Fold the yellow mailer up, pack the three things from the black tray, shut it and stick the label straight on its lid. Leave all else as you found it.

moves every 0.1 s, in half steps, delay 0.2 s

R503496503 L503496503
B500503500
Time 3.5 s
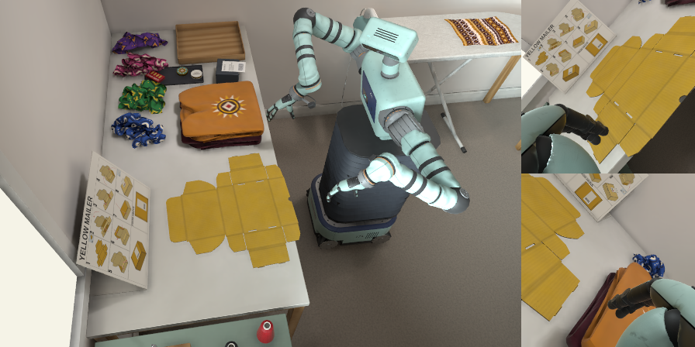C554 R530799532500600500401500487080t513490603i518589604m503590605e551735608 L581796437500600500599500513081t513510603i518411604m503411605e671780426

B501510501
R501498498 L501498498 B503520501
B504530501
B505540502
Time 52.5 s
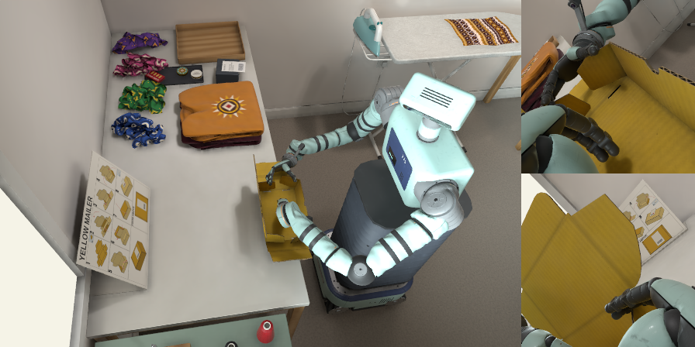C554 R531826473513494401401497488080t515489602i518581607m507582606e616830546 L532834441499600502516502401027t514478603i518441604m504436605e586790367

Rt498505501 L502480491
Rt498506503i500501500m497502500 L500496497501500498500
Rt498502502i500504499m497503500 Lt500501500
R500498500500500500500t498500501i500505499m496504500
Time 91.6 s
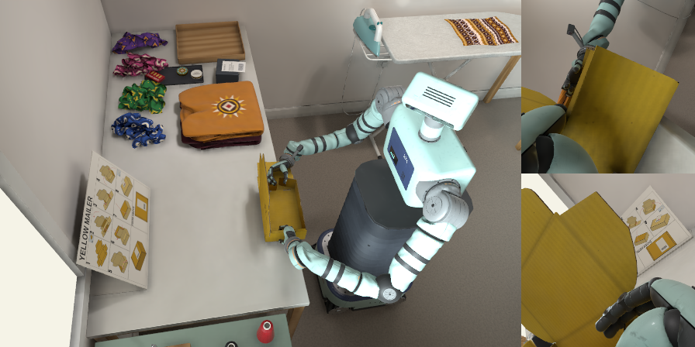C554 R529828473513496401401490487025t516520604i518557605m506559606e614830543 L530841418465591521503524403005t509469603i517452604m504451605e610811361

Lt504491498
Rt497500500 Lm500502499
Rt497498500i500501500m497498499
Rt497496501i500502501m497499500 Li500502500
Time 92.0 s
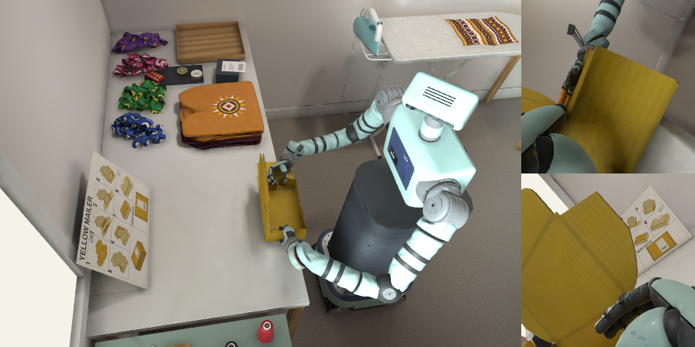C554 R529828473513496401401490487021t516523604i518554604m506559605e614830543 L530841418465591521503524403005t509469603i517451604m504451605e610811361

Rt496495501i500503501 L496528499
Rt497496500 L496518499
L496508499
R497512500500500494500t497497500i500501500 L496498499
R500510500499500492500 L496490499
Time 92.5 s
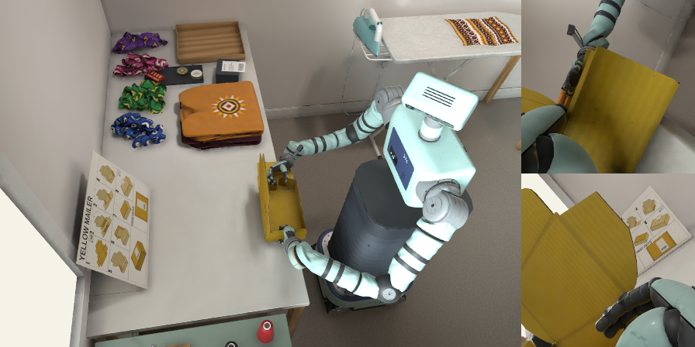C554 R529828473513496401401490487026t516519604i518557605m506559605e614831543 L530841418465591521502523403006t510470604i517451604m504451604e610811361

R500510500501500490500t497501500i500499500 L496490499
R502510501501500490500t497503499i500497499m497498499
Rt498504499
R502508501499500492500
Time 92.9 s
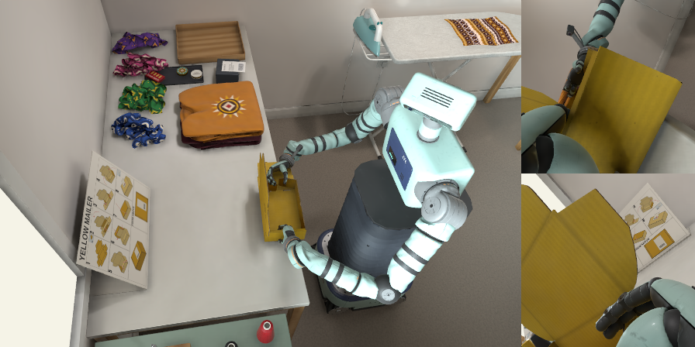C554 R529828473513496401401494487025t514519604i518556605m506558605e614830544 L529840418464591521502523403006t511470604i517451604m504451605e610810360

hold
Rt499502500i500499500
Lt501491497
Rt499500500 L503496500503502500500
Rt500498500i500501500m497499500
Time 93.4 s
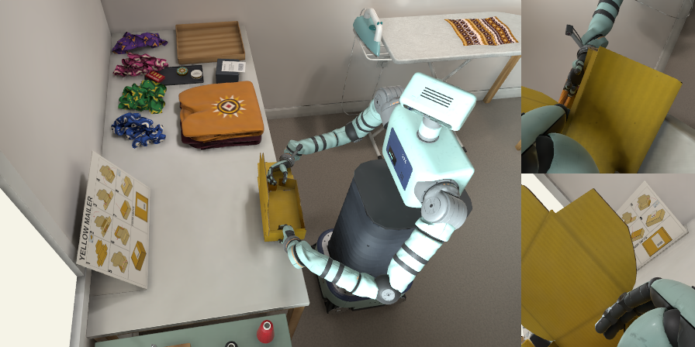C554 R529827473513496401401495488021t513522604i518554604m506558605e614830545 L529840418464591521502523403006t511470604i517451604m504451605e610810360

Rt500497500i500502501m497500500
Rt500496501i500503501
hold
L500498500t501493498i500501500
L499496502498502496500t500498499m500501500
Rt499499500 L495492503495502493500t500501500i500499500m500499500
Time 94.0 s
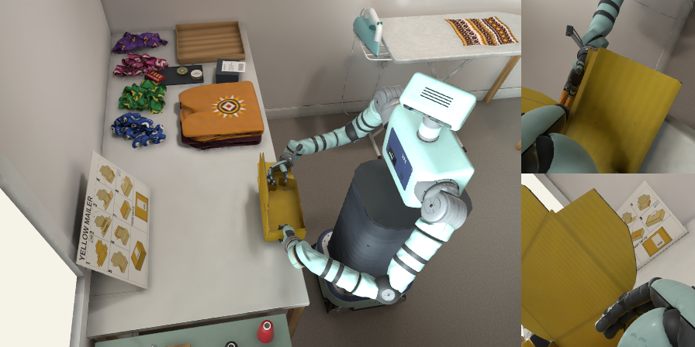C554 R529827473513496401401495488026t513519604i518556605m506558605e614830545 L530840418464591521502523403007t511470604i517451604m504451605e610810360

R502508501501500493500 Lt500501500i500499500m500498500
R502508501501500490500 L499498502500500497500t500501500i500498500m500498500
R502506501501500490500t500501500i500499500 Lt500502500i500498500m500498500
R502506501501500490500t500503500i500498500m497498500 L499498502t500502500i500497500m500498500
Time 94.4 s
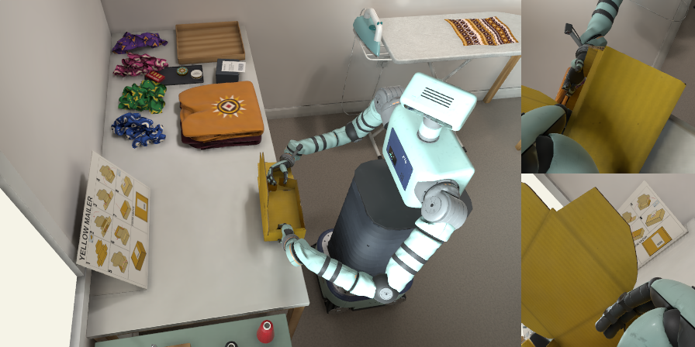C554 R529827473512496401401496488027t513518605i518557605m506559605e614830545 L529839418467592519502521402010t511473604i517449605m504450605e608808360

R502506501499500489500t500505499 Lm500498499
R502506501499498489500t500503499 Li500499499
Rt499500500i500504500m499500500
Rm498500500
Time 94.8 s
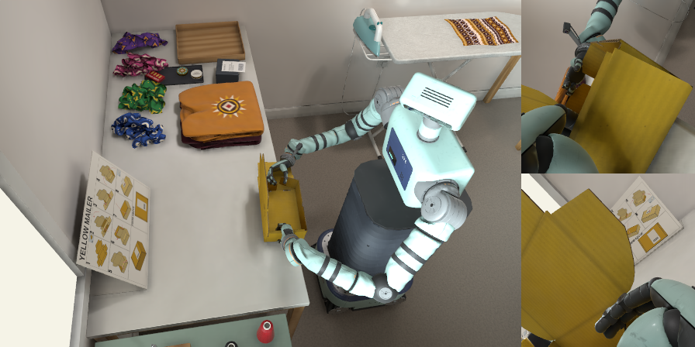C554 R529827473512496401401500488024t513520604i518555605m506559605e614829547 L529839419468593519502521402016t511475604i517446605m504446605e607808360

hold
Rm497500500
Rm496499500 Li499501500m500501500
R500498500500500500500 Li499502500
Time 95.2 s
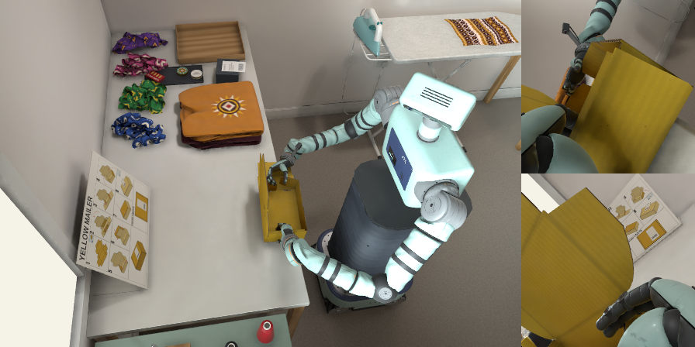C554 R529827473513496401401502487026t513520604i518558605m507559605e613828548 L529839419468593519502521402017t511475604i517445604m504445604e607808360

hold
Rm496499499 Li500502500m500502500
Rm496499499
hold
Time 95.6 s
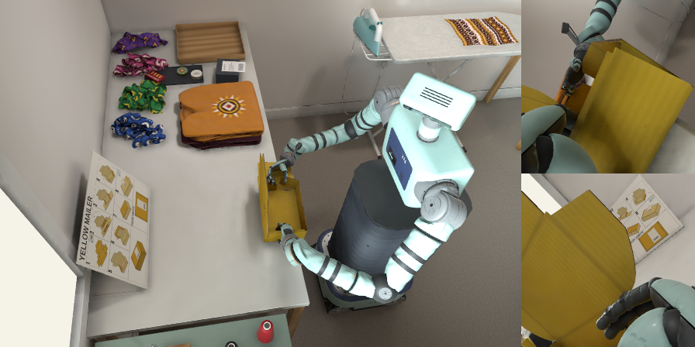C554 R529826473513496401401501487026t513520604i518559605m505559605e613829548 L529839419468593519502521402017t511475604i516445604m504446605e607808360

Rm496500500 Li501502500
hold
R502508501
R502512501501500493500 L501498498
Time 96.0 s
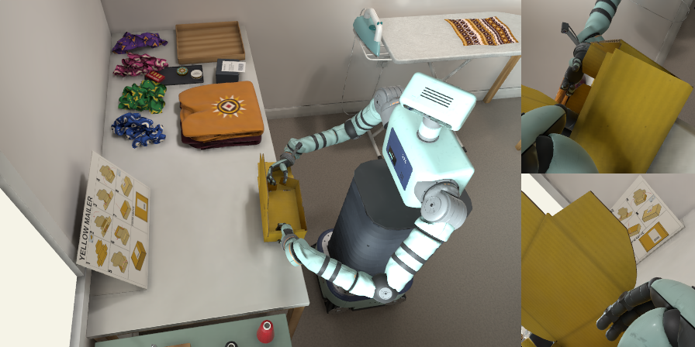C554 R529826473513496401401500487026t513520604i518559605m503558605e613828548 L529839419468593519502521402016t511475604i517446605m504446605e607808360

R504516501501500490500 L501498498501500498500m501501499
hold
R502516501m496500500
Li499502499
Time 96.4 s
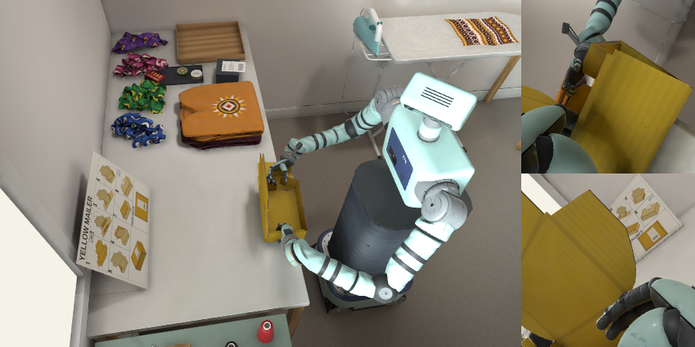C554 R529826473513496401401502487027t513520604i518559605m504559605e613828548 L529839419468593520502521402016t511475604i517446605m504447605e607808360

hold
R502514501501500493500m495499500 Lm499501500
R502514501501500496500
R502514501500500500500
R502516501499500502500m495498500
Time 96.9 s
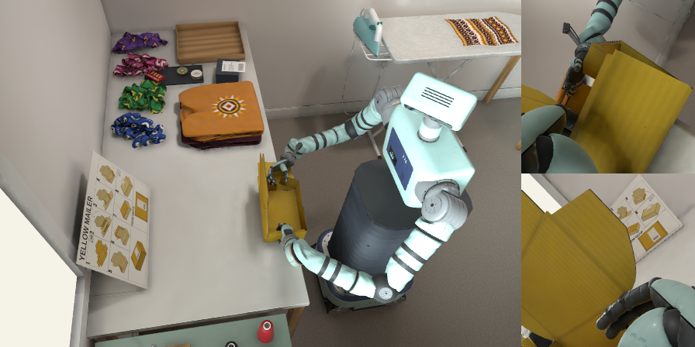C554 R529826473513496401401501487027t513520604i518559605m504560605e613828548 L529839419468593520502521402016t511475604i517447604m504447604e607808360

R502514501500500500500
R502514501500500497500 Li501501500
Rm495498499
hold
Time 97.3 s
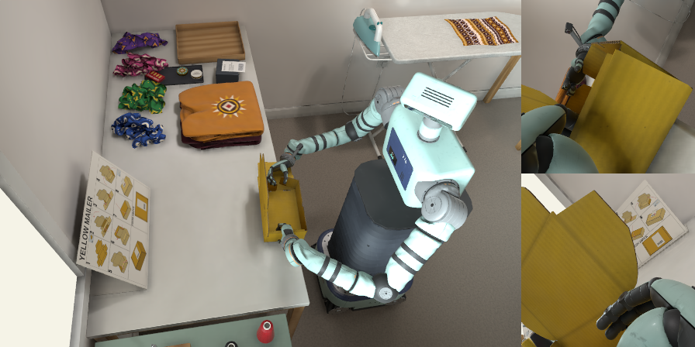C554 R529827473513497401401495487026t514520604i518559605m504559606e614830545 L529839419468593520502521402016t511475604i517447604m504447605e607808360

Rm495498499 Li500501499
hold
R502514501500500497500t498499500
R502514501499500502500m495498499
R502516501497500503500t497499500
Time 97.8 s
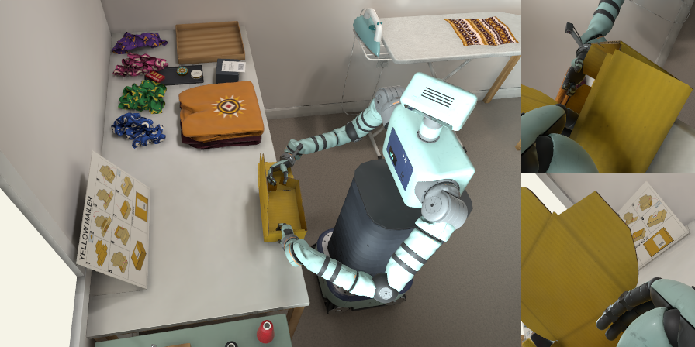C554 R529827473513497401401494487026t514520604i518559605m504559605e614830545 L529839419468593520502521402016t511475604i517446604m504447605e607808360

R503516503499500502500 Li500501500
hold
Rt495498500
Rt494497500m496500500
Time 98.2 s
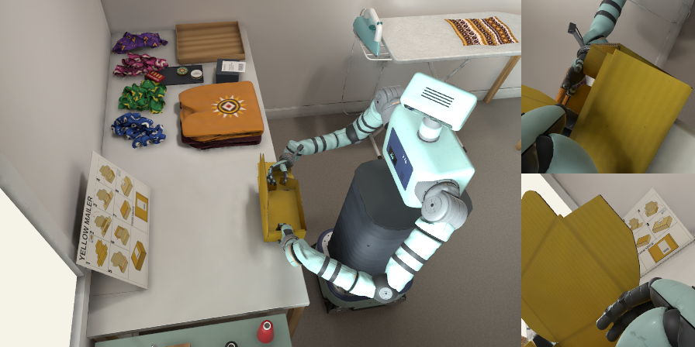C554 R529827473513497401401489487024t515521604i518559605m503558605e614830543 L529839419468593520502521402016t511475604i517446604m504447605e607808360

Lm501500500
Rt494496500 L498498499t502496500i500497501m500499500
Rt494496500m497500500 L497498497495500496500t502495500i500496501
L497500497494500492500t501495500
Rt493495500 L498500499t500499500i501500500
Lt501489496i500508498m500505498
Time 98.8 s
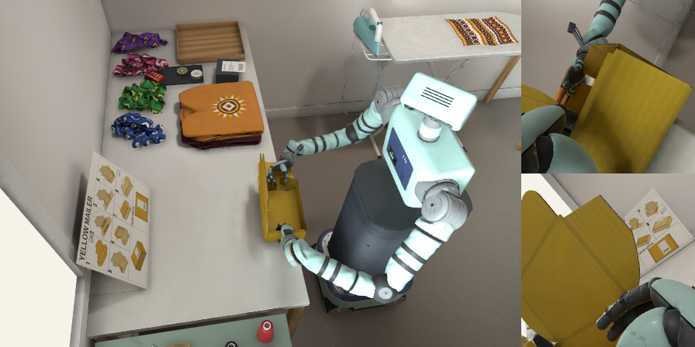C554 R529827473513497401401489487025t514522604i518559605m503559605e614830543 L529839418469593519502520402016t512473604i517444605m504445605e606808360

L500498500499500502500t503479491i500515496m500509497
L500498500499500504500t504473487i499518494m500511496
Rt493495499 L502496501503500505500i499513495
L502496501503500505500t503476488i499513495m500507497
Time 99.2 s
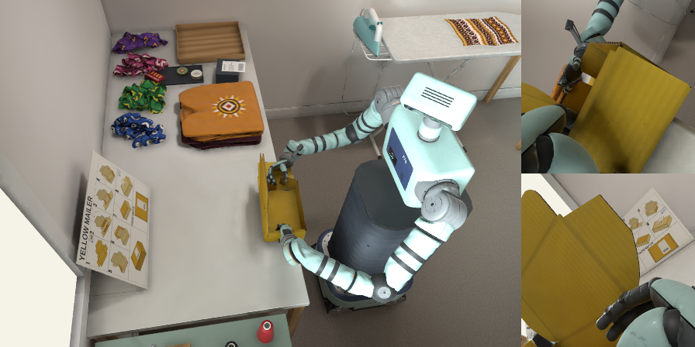C554 R529827473513497401401489487025t514521605i518559605m503558605e614830543 L529839418471594517503518402007t513468603i518449604m504448604e606807360

Rt493494499 L502496501503502508500m501508497
Rt492493500m498501501 L500496500503502508500
hold
Rt492493500
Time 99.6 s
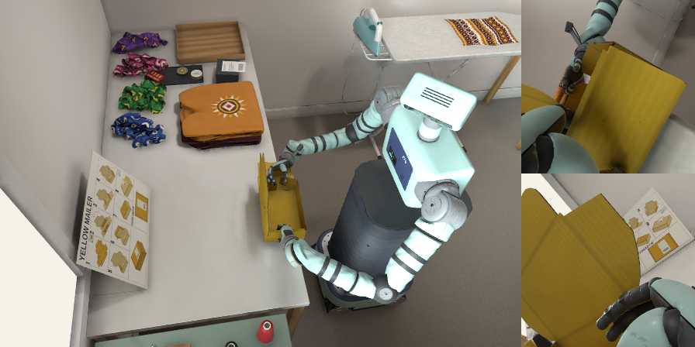C554 R529827473514497401401489487024t513522604i518559605m503558605e614830544 L529839417467592518501520402004t512466603i517450604m503449604e608808360

hold
R504514498498502499500 L502498501
Rm497501499
hold
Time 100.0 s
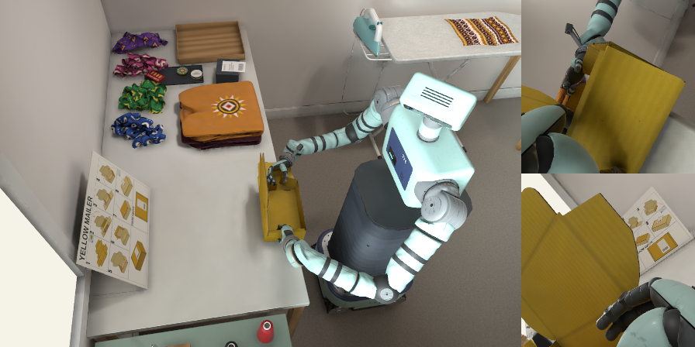C554 R529827473514497401401490487026t513520604i518559605m503559606e614830544 L529839417465592519501520402004t513466603i517450604m504450604e608808360

L502500501
Rt491493499 L502506501503502503500
L502514501504502501500
Rt491493500 L500516503504502501500
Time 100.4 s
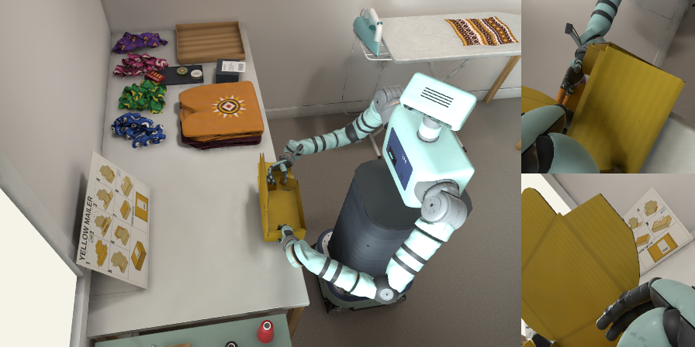C554 R529827473513497401401489487025t513520604i518559605m503558605e614830544 L529839417465592519501520402004t513466603i517450604m504450604e608808360

Rt491492500 L499524502
L500530500503502500500
L500534500503502500500
L499534502
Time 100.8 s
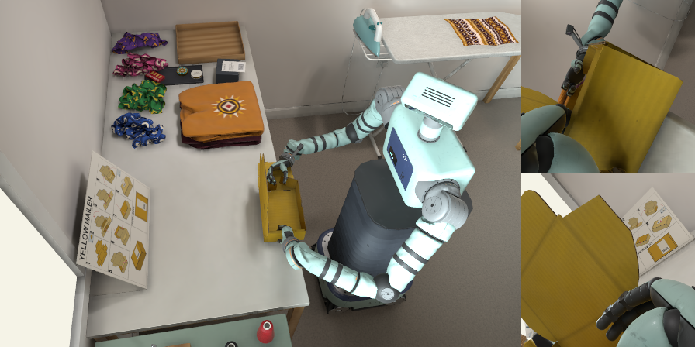C554 R529827473513498401401489487026t513520605i518559605m503559605e614830544 L529840417465591521500523403004t512466603i517450604m504450604e609809361

Rm498501501
Rt491492499
hold
Rm498500500
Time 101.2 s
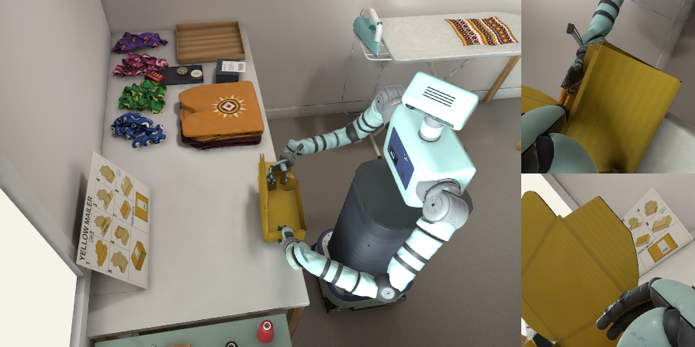C554 R529827474513497401401489487026t513520605i518559605m503560605e614830544 L529841417465591521501523403004t510466603i517450604m504450604e609810361

hold
Rm499499500 L497532500499504502500
L499534502496502502500
Rt490491499 L497534503494502500500
L497534503494502500500
Rm498499499 L497534503
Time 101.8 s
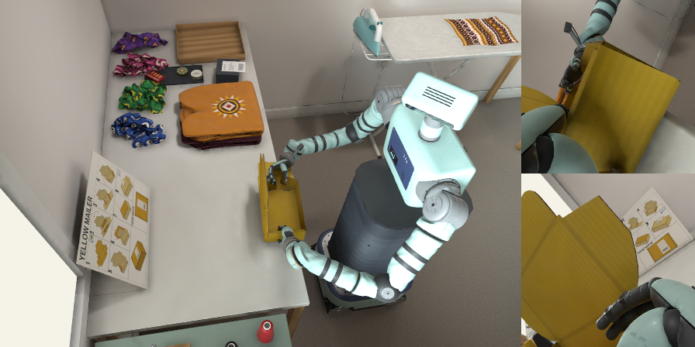C554 R529827474513497401401490487026t513520604i518559605m503559606e614830544 L529841417465592519502521402003t510466602i517450604m504450604e609809361

L497536503497500500500
hold
hold
R502492494498502499500t496500500i500497500m500496500 L497528503
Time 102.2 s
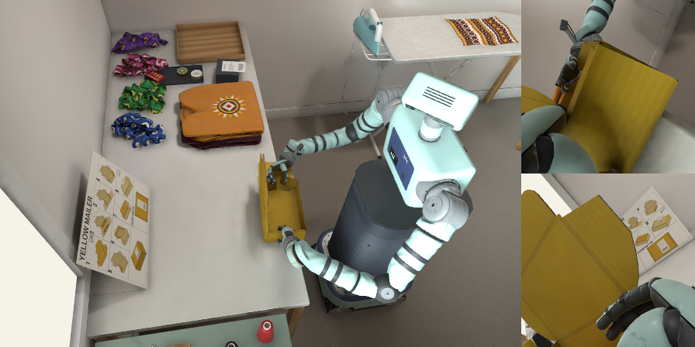C554 R529827473514498401401490487026t513520604i518559605m503559605e614830544 L529841417465592517503519402003t509466602i517450604m504449604e608809361

R503468490504500501500t499504500i500496500 L497522503
R501454477524494512500m500496500
R500452463547486522500t503506500i500496500m500495500
R502458457554484526500t502504500i500496500
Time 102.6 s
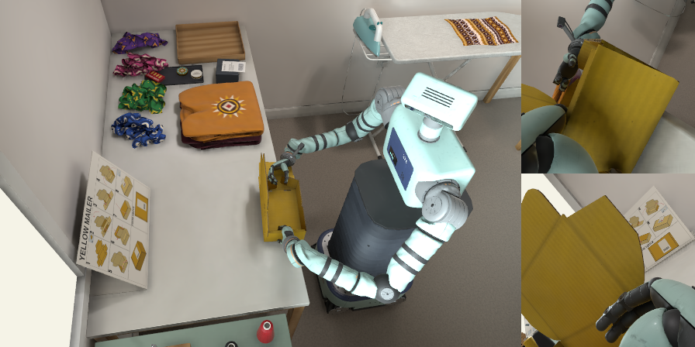C554 R530823472515503401402489485022t510521604i518556605m503555605e611827550 L529841417465592517502519402003t510465602i517450604m504449604e608809360

R502462454555482531500t501504500i500496500m500495500e412438541
R498472453550482537500t501504500i500496500m500495500
R492482451543480545500t500504500i500496500m500495500
R490490450535476551500t500504500i500496500m500495500
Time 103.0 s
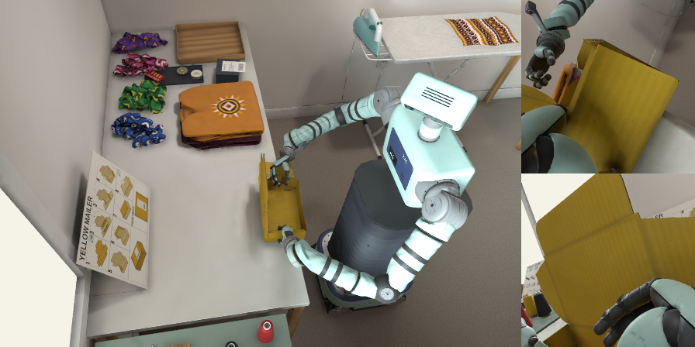C554 R531816463521539411407479469013t512526604i518552605m503551605e596817558 L529841417465592517502519402003t510465602i517450604m504449604e609809360

R490496450530474552500t500504500i500495500m500495500
R490500450528474553500t500504500i500495500m500496500
R490500450527474555500t500504500i500495500
R490500450527476555500t500505500i500496500
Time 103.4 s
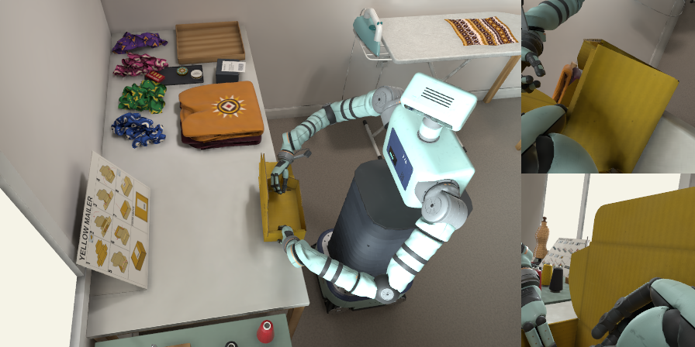C554 R529815451512571431430456443001t513531604i518547605m503544605e581811551 L529841417465592517502519402003t510465602i517450604m504449604e608809360

R492500451528476553500t500502500i500499500
R492500451528474553500t501512495i499491496m501495498
R490504447527476552500t503523489i498484492m501492496
R486514425520482541500t503524487i498483491m501492495
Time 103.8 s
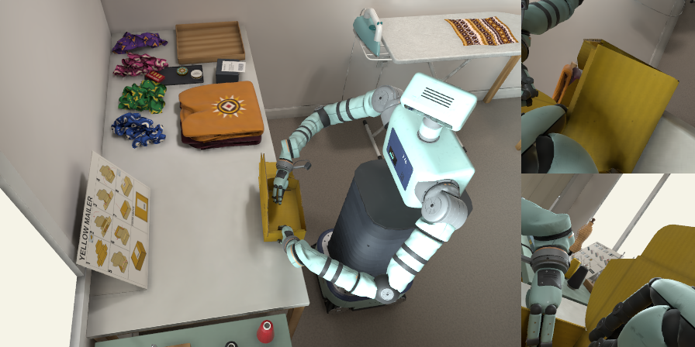C554 R527816442493584445459448425000t513534605i518544606m503542605e574808545 L529841417465592517502519402003t510465602i517450604m504449604e608809360

R480524407515488526500t503515493i498489495m500496497
R482530413508494512500t501505498i499495498m499499499e488502413
R488528434t501498500i501499500m499501501
R493516465 L497522503
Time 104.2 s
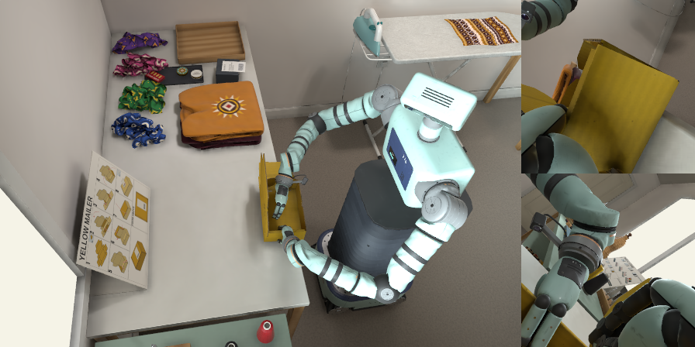C554 R523820424473586457488453413000t511538603i515543605m504540604e566805525 L529841417465592517502519402003t510465602i517450604m504449604e608809360

R498504490
hold
hold
hold
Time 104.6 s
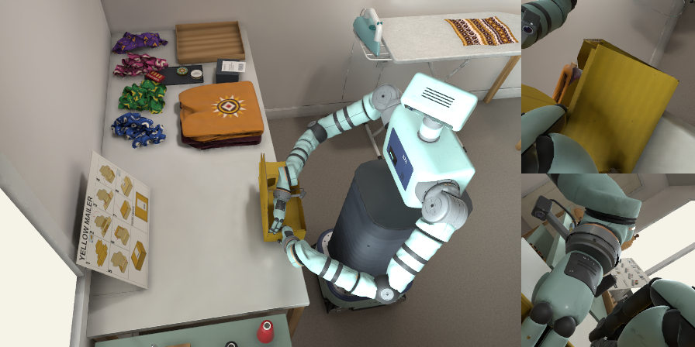C554 R522823417473586457489453412000t512536603i518543606m503541605e567806521 L529841417465592517502519402003t510465602i517450604m504449604e608809360

hold
R497500503
R496502505
Rm500499499
hold
Rm500499500
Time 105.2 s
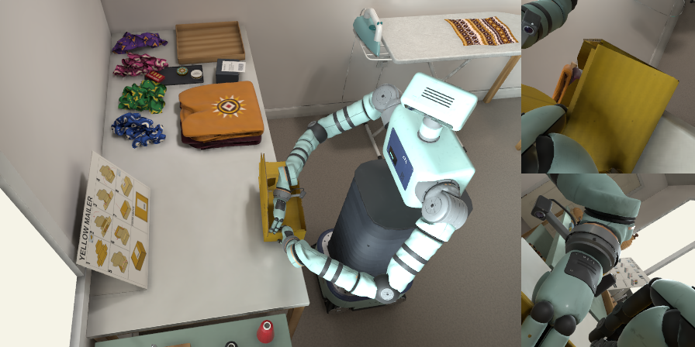C554 R522823417473586457488453412000t512536603i518543606m503541605e567806521 L529841417465592517502519402003t510465602i517450604m504449604e608809360

hold
R499502504493500499500
R501508508474498499500
R501514511469498500500
R497518510480500499500
